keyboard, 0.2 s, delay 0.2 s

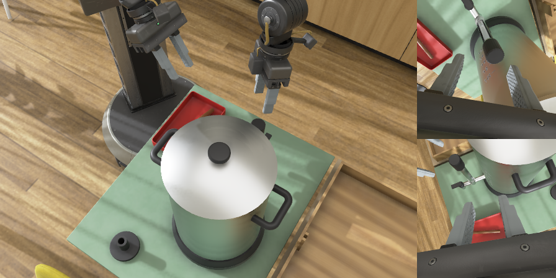R -71 683 571, 43 82 -38, -67 0 -75, 34. L 111 774 557, -10 96 -25, 20 -23 -95, 60. Camera 1108, -1 86 50, 100 2 0

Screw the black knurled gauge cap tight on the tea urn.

L> d3 r5 w14 k3 j1
